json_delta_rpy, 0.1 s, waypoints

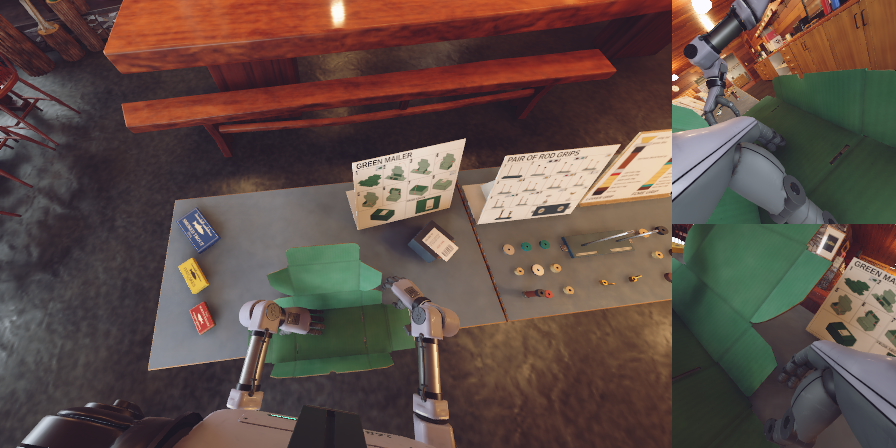R 302 -184 826, -7 17 -98, 84 54 3, 49, tips 15 16 124, 23 78 126, 5 80 125, -14 80 122, -35 81 109. L 154 113 810, -6 -12 -99, 0 99 -12, 96, tips 46 29 112, 26 -105 125, 5 -108 125, -16 -106 122, -40 -102 103. Base. Head 8 68. Camera 216 8 1693, 36 5 -93, 14 -99 0

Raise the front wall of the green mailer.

{"right": {"position": {"x": -7.0, "y": 18.1, "z": -3.7}, "rotation": {"roll": -0.6, "pitch": -0.6, "yaw": 0.4}, "thumb": {"thumb_x": 0.0, "thumb_y": -1.0, "thumb_z": 0.0}, "index": {"index_x": 0.0, "index_y": 0.8, "index_z": 0.0}, "middle": {"middle_x": 0.0, "middle_y": -0.3, "middle_z": 0.0}, "ring": {"ring_x": -0.3, "ring_y": -0.2, "ring_z": -0.1}, "little": {"little_x": 0.1, "little_y": -0.4, "little_z": 0.0}}, "left": {"position": {"x": -4.6, "y": 0.5, "z": -8.0}, "rotation": {"roll": 0.2, "pitch": 0.4, "yaw": -0.1}, "thumb": {"thumb_x": -1.6, "thumb_y": -3.7, "thumb_z": 2.5}, "index": {"index_x": -0.1, "index_y": -0.2, "index_z": -0.4}, "middle": {"middle_x": 0.0, "middle_y": 14.4, "middle_z": 2.5}, "ring": {"ring_x": -0.1, "ring_y": 0.1, "ring_z": 0.1}, "little": {"little_x": -0.5, "little_y": -0.7, "little_z": -0.2}}, "base": {"forward": 0.1, "left": -0.1, "turn_left": 0.0}, "head": {"pan": -0.1, "tilt": 0.0}}
